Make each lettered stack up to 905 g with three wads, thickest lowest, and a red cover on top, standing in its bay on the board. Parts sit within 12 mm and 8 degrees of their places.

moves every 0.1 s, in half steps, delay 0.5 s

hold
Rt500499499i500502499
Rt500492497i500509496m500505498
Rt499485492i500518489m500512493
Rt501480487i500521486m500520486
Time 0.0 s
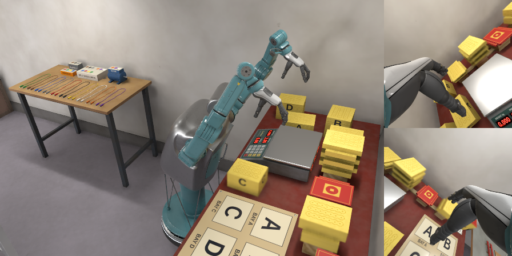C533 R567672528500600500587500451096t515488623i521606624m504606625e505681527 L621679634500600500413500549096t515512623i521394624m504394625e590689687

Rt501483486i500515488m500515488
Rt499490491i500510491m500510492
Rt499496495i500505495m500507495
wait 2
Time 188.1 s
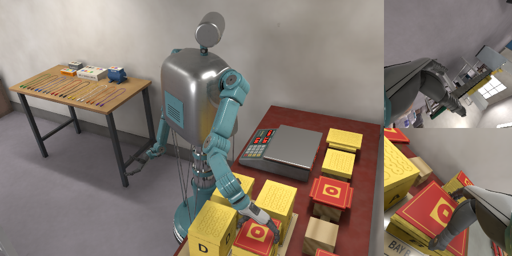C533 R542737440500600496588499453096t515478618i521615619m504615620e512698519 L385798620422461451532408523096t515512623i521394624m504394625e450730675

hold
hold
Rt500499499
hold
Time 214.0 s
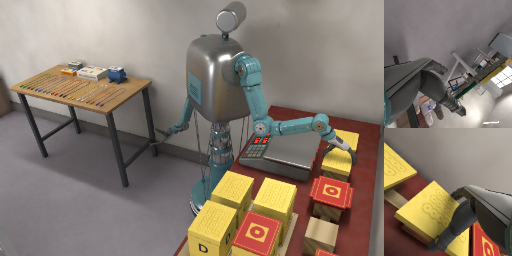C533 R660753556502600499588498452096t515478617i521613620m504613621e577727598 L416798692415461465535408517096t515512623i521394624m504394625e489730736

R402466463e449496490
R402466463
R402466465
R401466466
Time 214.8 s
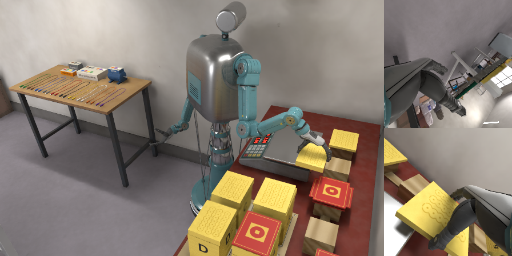C533 R622735543502600499588498452096t515480619i521611621m504611623e554726592 L416798692415461465535408517096t515512623i521394624m504394625e489731736

R398486465e434472496
R398492465e432470501
R395498464500500500500
R397500463
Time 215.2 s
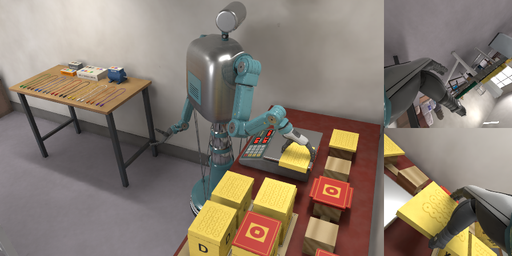C533 R601727535502600499588498452096t516481619i521611621m504611623e543723589 L416798692415461465535408517096t515512623i521394624m504394625e489731736

R397502463
R395502464
R395502464e467472494
R397506463
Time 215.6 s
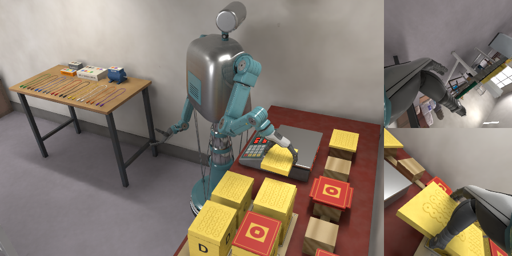C533 R579724528502600499588498452096t515482619i521611621m504611623e530718588 L416798692415461465535408517096t515512623i521394624m504394625e489730736

R402512463
R410524469i500490504
R423536474
R448546482
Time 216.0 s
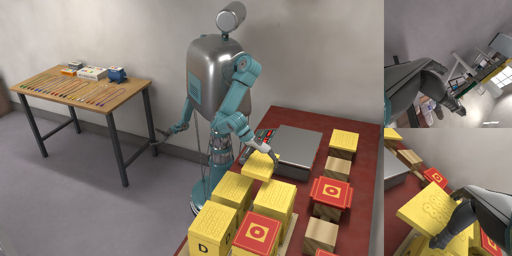C533 R554724519502600499588497452096t515482619i521611621m504611623e519710588 L416798692415461465535408517096t515512623i521394624m504394625e489730736

R470548488
R485542495
R493530498
R497516499
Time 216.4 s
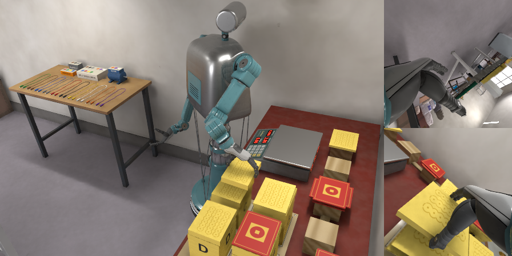C533 R536727512503600499588497452096t515482619i521611621m504611623e515705586 L416798692415461465535408517096t515512623i521394624m504394625e489731736

R500506500
hold
hold
Rt503503501i499493502m500498500
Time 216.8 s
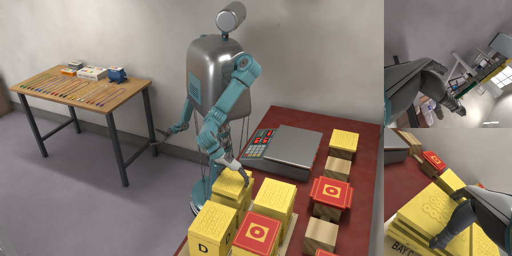C533 R528737509502600499588497452096t515482619i522610622m504610623e514704586 L416798692415461465535408517096t515512623i521394624m504394625e489731736

Rt499501500i500498501m500499500
Rt500499500i500501500m500501500
Rt499499499i500501499m500502499
Rt501498499i500501499m500502499
Rt504497499i500501499m500502498
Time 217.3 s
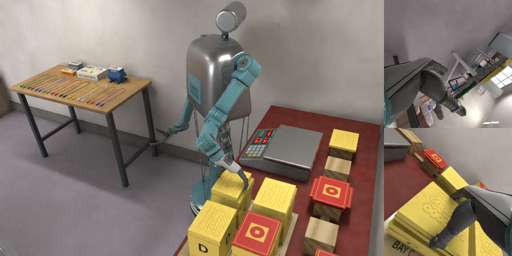C533 R527739509502600499588498452096t515482619i522610622m504610623e514705586 L416798692415461465535408517096t515512623i521394624m504394625e489731736

Rt503495497i500506495m500507495
Rt499489492i500513489m500511492
Rt499487489i500513489m500511491
Rt497491491i500511490m500511491
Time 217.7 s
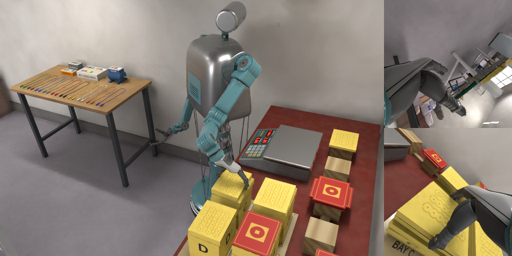C533 R527739509502600499588498452096t515480618i521613621m504612623e514705586 L416798692415461465535408517096t515512623i521394624m504394625e489731736

Ri500506495
Ri500503498m500505496
hold
hold
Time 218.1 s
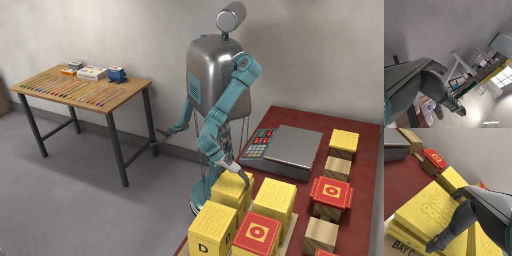C533 R527739509502600499588498452096t518473615i522619616m504619617e514705586 L416798692415461465535408517096t515512623i521394624m504394625e489731736

R500496500
R504482500
R511468500e502496495
R530456499e508500493
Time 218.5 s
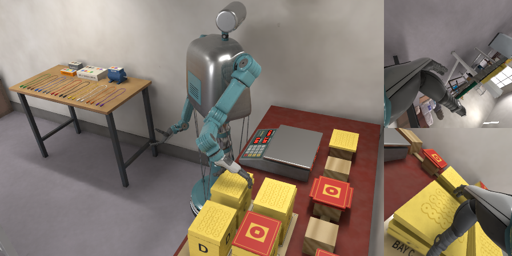C533 R527739509502600499588498452096t515464606i522630606m504629609e514705586 L416798692415461465535408517096t515512623i521394624m504394625e489731736

R554452500
R582468500
R601486501
R610498500498500501500
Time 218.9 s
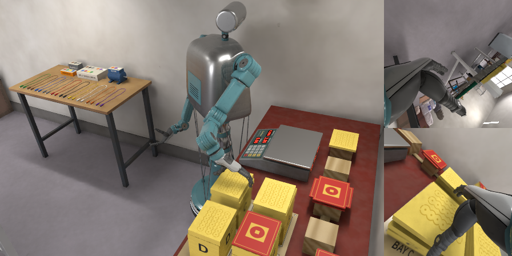C533 R528736509502600499588498452096t515464606i522630607m504630608e514705586 L416798692415461465535408517096t515512623i521394624m504394625e489731736

R610500500
R610500500e549522483
R610500500
R610500500
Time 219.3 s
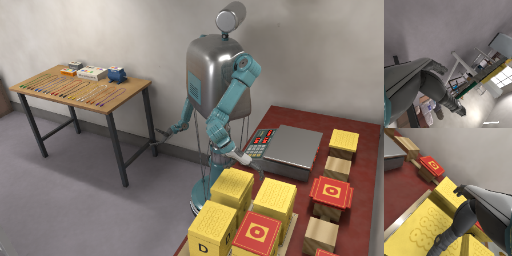C533 R544728509502600499588498452096t515464606i522630607m504630608e518707584 L416798692415461465535408517096t515512623i521394624m504394625e489730736

R608500501
R608504501498500501500
R608510501
R606522501
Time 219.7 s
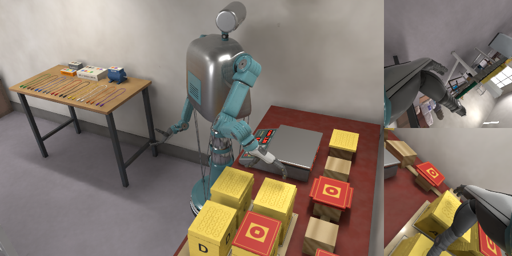C533 R568729509501600498588498452096t515464606i522630607m504630608e528711581 L416798692415461465535408517096t515512623i521394624m504394625e489731736

R603536500e562512493
R601542499
R599544500497500499500
R597546500
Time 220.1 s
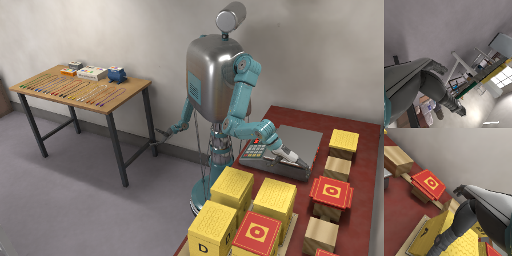C533 R591730509500600497588499452096t515464606i522630607m504630608e539712576 L416798692415461465535408517096t515512623i521394624m504394625e489731736

R595546501
R588546500
R575544500498500501500
R554546500
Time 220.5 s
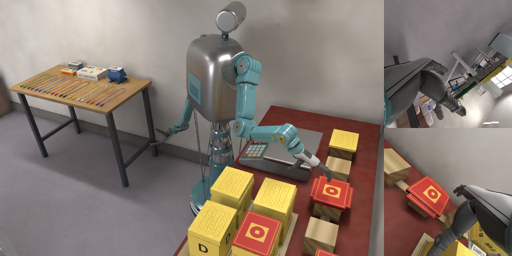C533 R613738509500600497588498452096t515464606i522630607m504630608e552714574 L416798692415461465535408517096t515512623i521394624m504394625e489730736

R535548501
R520540501
R509530501
R503518501
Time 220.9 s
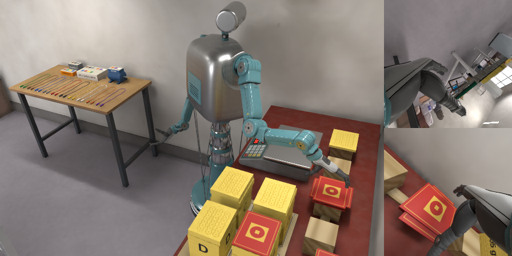C533 R632748509500600497588499452096t515464606i522630607m504630608e564714573 L416798692415461465535408517096t515512623i521394624m504394625e489730736

hold
R500500500
hold
hold
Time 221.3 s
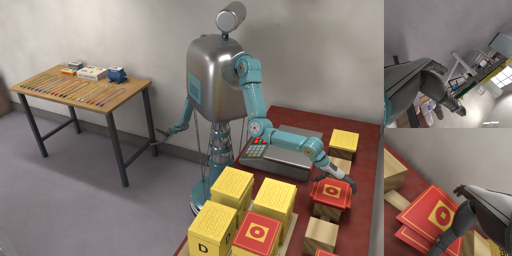C533 R637756509500600496588498452096t515464606i522630607m504630608e568714574 L416798692415461465535408517096t515512623i521394624m504394625e489730736

hold
R499504496499498498500t500504505i500495505m500495505
R497510493
R495508493499500498500t500504504i500494505m500495504
R499502498499500498500t500503503i500494504m500495504
R502502499t500503502
R504504499t500503502
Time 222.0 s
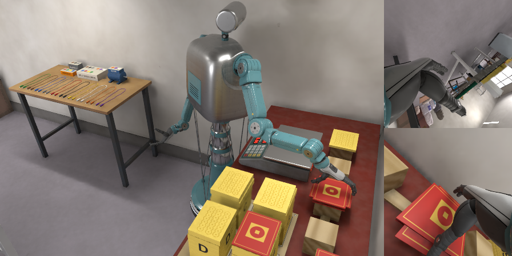C533 R637757509500600496588498452096t515464606i522630607m504630608e568714574 L416798692415461465535408517096t515512623i521394624m504394625e489730736

R510502494t500501500m500499500
R516502492t500502501i500497502m500498501
R520500490t500501500i500501499m499500500
R519500488t500501501i500499501m500499501
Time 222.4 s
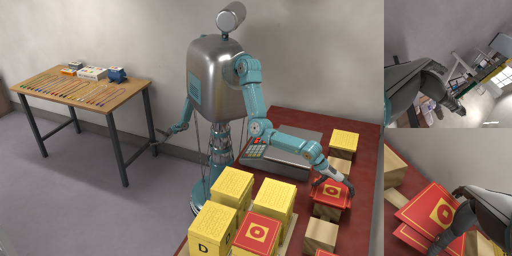C533 R637758508501600496588497453096t515470613i522622614m504623615e568714574 L416798692415461465535408517096t515512623i521394624m504394625e489730736

R519500488t500504503i500497502m500498501
R518498491t501500500i500501500m500501500
R511500496m500501499
R504500499t500499499
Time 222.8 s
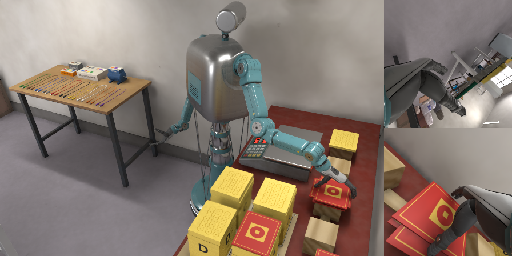C533 R639759507501600496588497453096t515471613i521620615m504621615e570713574 L416798692415461465535408517096t515512623i521394624m504394625e489730736

hold
hold
R500508500501500504500t500503502i500496503m500498502
R502514499503500507500t500508505i500491506m500492506
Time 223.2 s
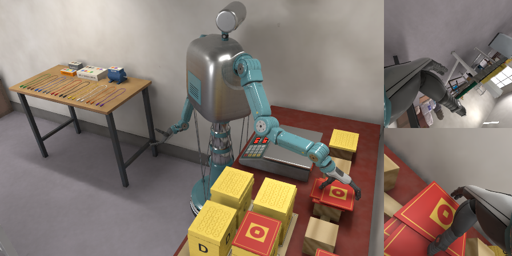C533 R643759505501600496588497453096t515473615i521620615m504621616e574710572 L416798692415461465535408517096t515512623i521394624m504394625e489730736

R502510499t500512507i500487508m500489508
R500506500i500492505m500488507
R498508501t500504502i500498500m500502498
Rt500504500i499497500m500503496
hold
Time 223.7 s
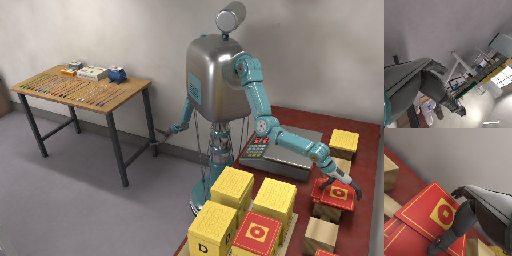C533 R643760505500600496588499453096t515473614i521620616m504621616e576709571 L416798692415461465535408517096t515512623i521394624m504394625e489730736

Rt500507503i500493504m500496502
Ri500492504
hold
R500506500m500498501
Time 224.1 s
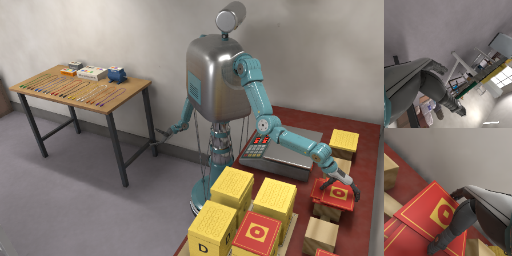C533 R643760505498600497588500453096t515474616i522615619m504615622e576708570 L416798692415461465535408517096t515512623i521394624m504394625e489730736

R498490501
R496470501
R487444501
R475424501
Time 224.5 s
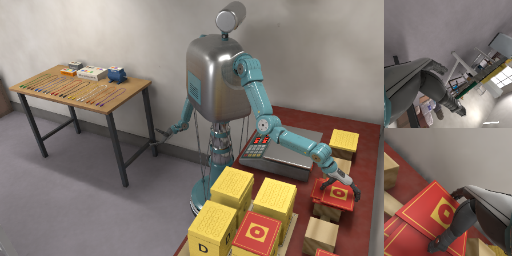C533 R643760505498600497588500453096t515476616i521615619m504615620e577708570 L416798692415461465535408517096t515512623i521394624m504394625e489730736

R453416501
R434418502
R419424502e452504498
R413430504
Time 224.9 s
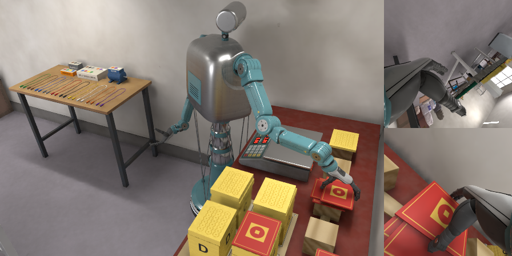C533 R643755505498600497588500453096t515477617i521614620m504614621e574708570 L416798692415461465535408517096t515512623i521394624m504394625e489730736

R405448503
R398466504
R392480504
R389490503
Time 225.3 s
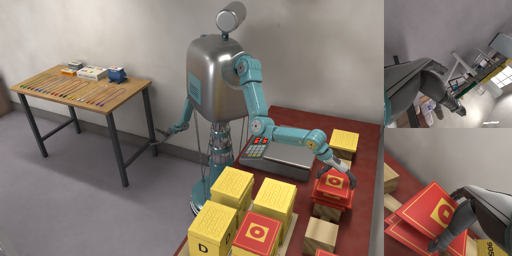C533 R634740505498600496588500453096t515477617i521613620m504614621e567709569 L416798692415461465535408517096t515512623i521394624m504394625e489730736

R387494504500500500500
R389496503
R389500503
R389500503502500499500
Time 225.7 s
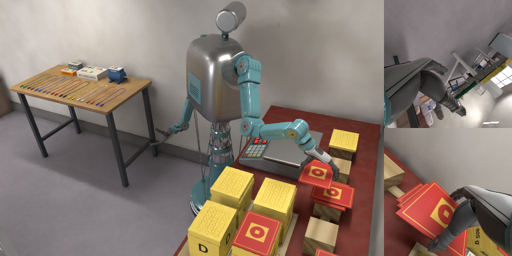C533 R611728506499600496588499453096t515477617i521613620m504614621e552711571 L416798692415461465535408517096t515512623i521394624m504394625e489730736

R388500505
R390500505500500500500e452496521
R390500505t500505502i500497501m500499500e456492519
R389500503e452484519
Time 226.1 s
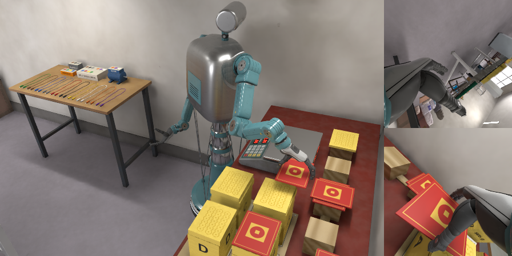C533 R587727507499600496588499453096t515477617i521613620m504614621e539712576 L416798692415461465535408517096t515512623i521394624m504394625e489730736

R389502503500500500500e435472521
R392502504e437468520
R399504505e453474516
R413512502e470482512
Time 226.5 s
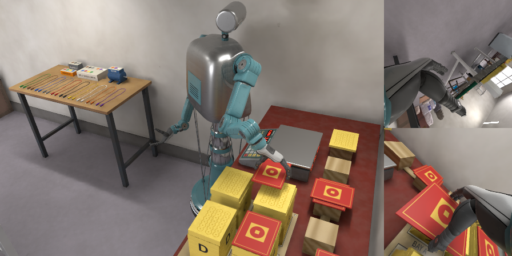C533 R563727508500600496588498453096t515477617i521613620m504614621e528711580 L416798692415461465535408517096t515512623i521394624m504394625e489731736

R438530501
R464542501t500502501i500495502m500498501
R484542502
R494534500
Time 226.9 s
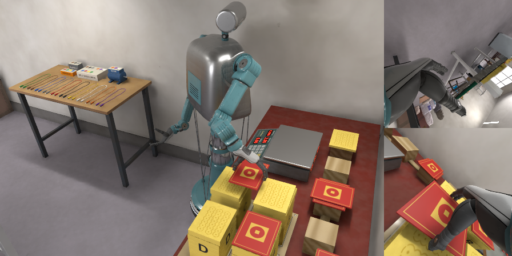C533 R543727508500600496588498453096t515479618i521614620m504614621e518706584 L416798692415461465535408517096t515512623i521394624m504394625e489730736

R500518500
R500506500
hold
hold
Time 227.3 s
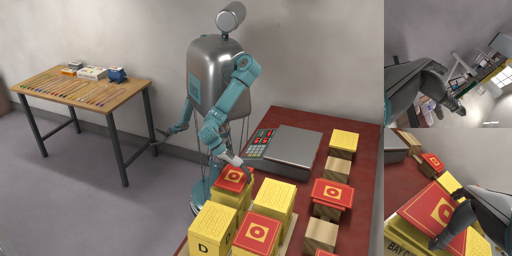C533 R528733509500600496588498453096t515479618i521613620m504613621e514705586 L416798692415461465535408517096t515512623i521394624m504394625e489730736

Rt499502501i500498501
Rt500501500i500499500m500499500
Rt500499500i500501500m500501500
Rt500499499i500501499m500502499
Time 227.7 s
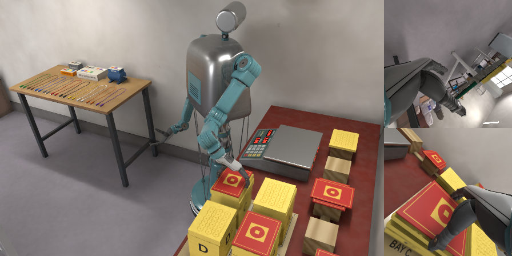C533 R528737509500600496588498453096t515478618i522613620m504613621e515705587 L416798692415461465535408517096t515512623i521394624m504394625e489730736

Rt501498499i500502499m500502499
Rt500498498i500502498m500503498
Rt502495496i500506496m500506496
Rt498491493i500511492m500510492
Rt500489491i500513490m500510492
Rm500510492
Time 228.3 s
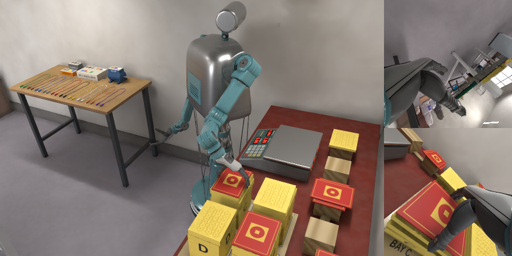C533 R528737509500600496588498453096t515477618i522615619m504614621e515705587 L416798692415461465535408517096t515512623i521394624m504394625e489730736

hold
Rt500499498
hold
Rm500500499
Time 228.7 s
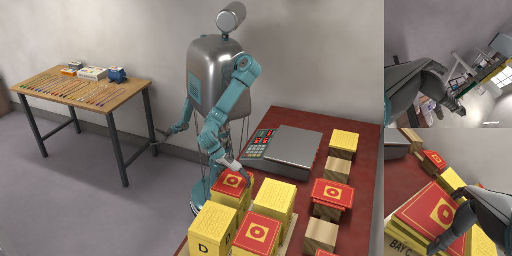C533 R528737509500600496588498453096t516471613i522621615m504620617e515705587 L416798692415461465535408517096t515512623i521394624m504394625e489730736

R502496499
R506482500
R515466500
R539458502
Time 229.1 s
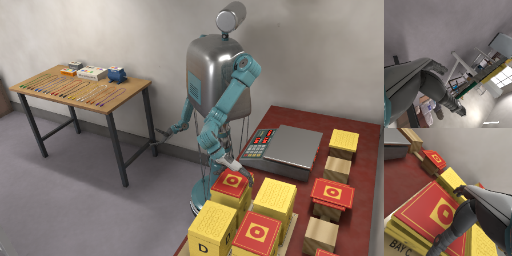C533 R528737509500600496588498453096t515463606i522630608m504630609e515705587 L416798692415461465535408517096t515512623i521394624m504394625e489730736

R568458503
R593474506
R607490509e540528493
R611496514e545532493
R612498518e543528496
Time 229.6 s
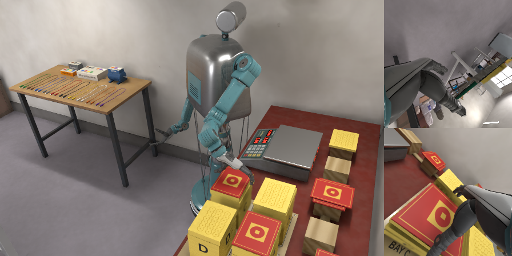C533 R530732509500600496588498453096t515463606i522630608m504630608e515705586 L416798692415461465535408517096t515512623i521394624m504394625e489730736

R611500525e542526496
R610502528e542526498
R608506533e545526499
R607510537
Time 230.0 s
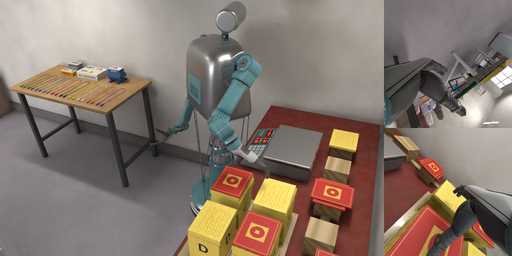C533 R550727511500600496588498453096t515463606i522630608m504630608e522710584 L416798692415461465535408517096t515512623i521394624m504394625e489730736

R604514541501500497500
R601518544
R599518549
R599518554
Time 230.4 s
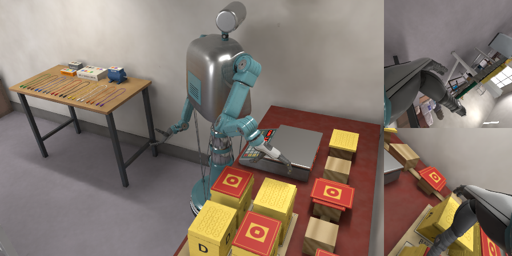C533 R571727515500600496588499453096t515463606i522630608m504630608e528714584 L416798692415461465535408517096t515512623i521394624m504394625e489731736

R597520556e552522516
R594520560
R593518562
R591518563
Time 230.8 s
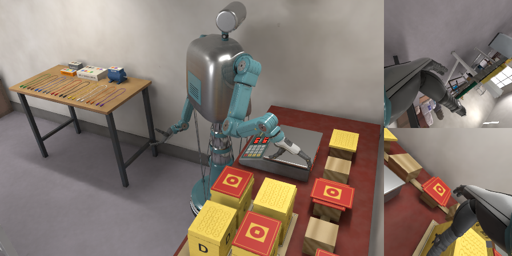C533 R596731525500600497588498453096t515463606i522630608m504630608e540720586 L416798692415461465535408517096t515512623i521394624m504394625e489731736

R588518566502500499500
R587520569
R586520571
R585518574
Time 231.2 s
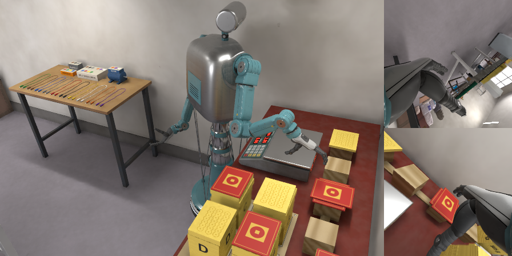C533 R617735537500600497588498453096t515463606i522630608m504630608e551725589 L416798692415461465535408517096t515512623i521394624m504394625e489730736

R581518575
R579520576
R580520578
R580518578
